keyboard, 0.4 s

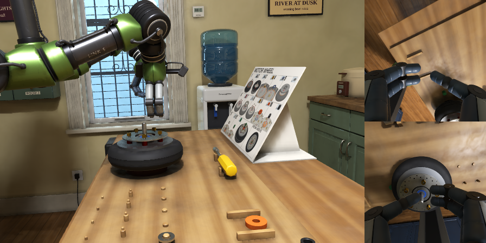R -71 127 770, -1 100 0, 1 0 -100, 16, tips 0 -17 129, 12 16 130, -12 16 130. L -138 115 1154, 0 100 0, 91 0 -41, 16, tips 0 17 129, 12 -16 131, -12 -15 131. Base. Camera 284, -1 18 98, 100 4 0

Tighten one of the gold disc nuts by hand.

R> r2 w1 e2
